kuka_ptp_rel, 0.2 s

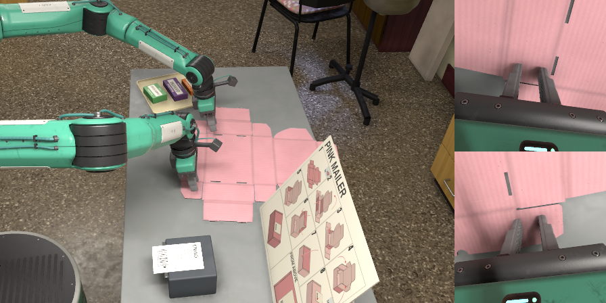R joints 100 19 -126 85 91 -55 78, 677 -104 817, 20 -3 -98, -19 -98 -1, 26. L joints 82 22 -97 63 81 -67 32, 778 151 817, 22 -4 -97, -19 -98 0, 26. Torso joints 593. Base. Camera 513 -1128 1847, 18 73 -66, 98 -20 5

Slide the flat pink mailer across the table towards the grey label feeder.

R: PTP_REL {A1 -0.52, A2 3.91, A3 1.97, A4 3.66, A5 -3.44, A6 -1.14, A7 -2.27}
R: GRIP(26.2)
L: PTP_REL {A1 1.04, A2 1.85, A3 -1.76, A4 7.42, A5 -1.85, A6 -0.42, A7 9.64}
L: GRIP(26.1)
SET_torso({t1 -2.0})
